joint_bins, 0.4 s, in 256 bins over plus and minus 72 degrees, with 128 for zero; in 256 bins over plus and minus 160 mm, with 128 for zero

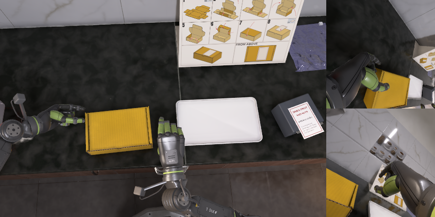R joints 18 18 -51 125 -51 -66 59, 490 -51 997, 83 1 -55, 55 0 83, 16, tips 15 25 124, 15 69 125, 6 44 74, -10 40 66, -22 39 60. L joints 72 55 -87 74 131 -43 52, 578 217 930, -6 -96 -26, -72 -14 68, 46, tips 15 -5 125, 15 -89 126, 6 -44 74, -9 -41 66, -22 -40 59. Torso joints 419. Base. Camera 253 -22 1842, 33 -4 -94, -11 -99 1

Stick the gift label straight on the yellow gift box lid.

113 120 149 129 132 149 115 43 128 128 128 128 128 128 128 128 128 128 128 128 128 128 128 128 127 130 126 128 126 123 90 128 120 128 128 136 129 128 128 128 128 128 128 128 128 128 127 128 128 128
